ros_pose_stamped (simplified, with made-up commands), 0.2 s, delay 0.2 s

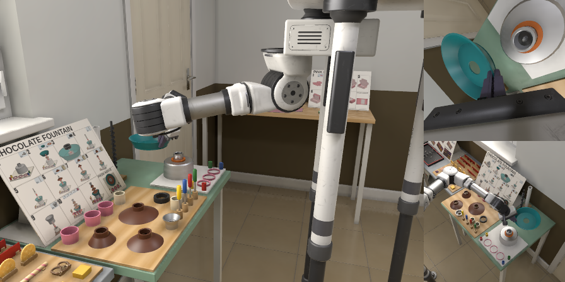R 735 -280 146, 43 -30 -85, -72 46 -52, 2. Base. Camera 176 947 562, 26 -92 -29, -96 -27 0
pose: {position: {x: 0.7345, y: -0.2805, z: 0.1457}, orientation: {x: -0.461, y: 0.845, z: -0.242, w: 0.123}}
gripper: {position: 0.0021}
base: {forward: 0.0000, left: 0.0000, turn_left: 0.000}

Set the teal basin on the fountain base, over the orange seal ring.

pose: {position: {x: 0.6383, y: -0.2598, z: 0.1615}, orientation: {x: -0.460, y: 0.846, z: -0.246, w: 0.116}}
gripper: {position: 0.0000}
